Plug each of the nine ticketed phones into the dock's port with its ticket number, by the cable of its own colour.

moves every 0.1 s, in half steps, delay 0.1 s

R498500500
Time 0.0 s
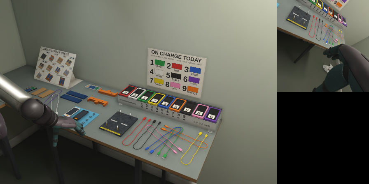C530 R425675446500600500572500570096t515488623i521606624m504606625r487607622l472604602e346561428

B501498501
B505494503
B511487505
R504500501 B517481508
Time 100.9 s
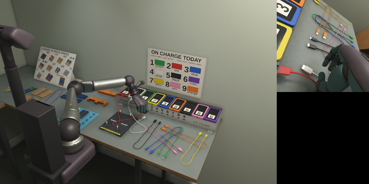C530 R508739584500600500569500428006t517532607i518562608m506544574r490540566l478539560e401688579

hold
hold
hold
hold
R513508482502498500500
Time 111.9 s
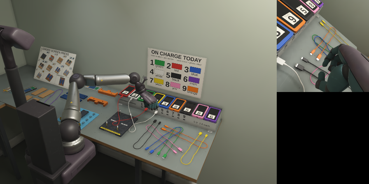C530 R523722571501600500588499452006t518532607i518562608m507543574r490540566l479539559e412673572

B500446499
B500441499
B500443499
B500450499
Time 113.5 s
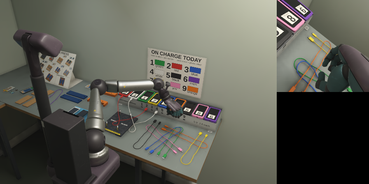C530 R557723551500600500588500453006t518532607i518562608m507543574r490540566l479539559e442672555

R490498498502434500500
R488498498502430500500e496400442
R488498498500428500500
R488498500500428498500
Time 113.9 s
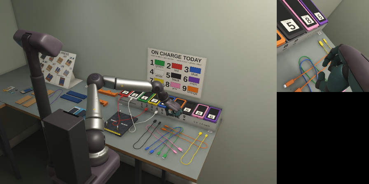C530 R555723551499600500600501492006t518532607i518562608m507543574r490540566l479539559e440654545

R488498500500428498500
R488500498502428500500
R488498498500426500500e564408394
R488496500500426500500e567426400
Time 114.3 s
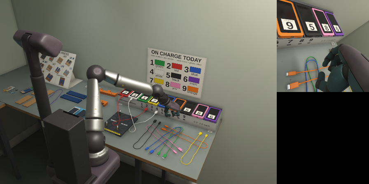C530 R553723552500600500596500529006t518532607i518562608m507543574r490540566l479539559e446639533

R486496499500426498500e562446414
R486498499502430498500e559464431
R488506500502434498500
R488528500502454498500
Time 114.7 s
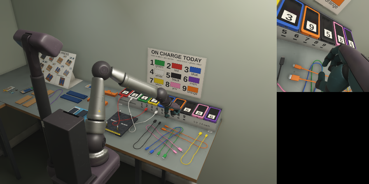C530 R551723552500600499575501566006t518532607i518562608m507543574r490540566l479539559e456629517

R488554500502472500500
R486574499500488500500
R488578498500494500500
R488574498500496500500e531520522
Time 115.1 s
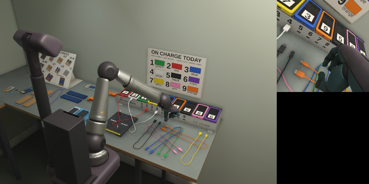C530 R549730552500600500559500580006t518532607i518562608m507543574r490540566l479539559e464629515

R488564498500496500500e529520521
R492542499e520516516
hold
R498506498
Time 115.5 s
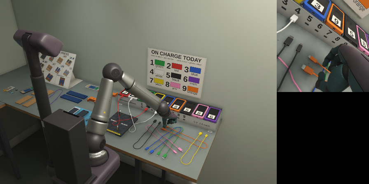C530 R547742552500600500557500582006t518532607i518562608m507543574r490540566l479539559e469632518

hold
hold
R500498498
R509498504
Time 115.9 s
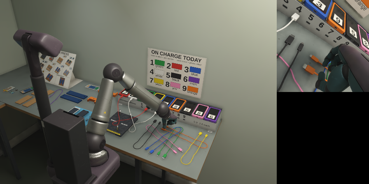C530 R547743552500600500557500582006t518532607i518562608m507543574r490540566l479539559e469632518

R527498517
R547498531
R562498542
R564500542
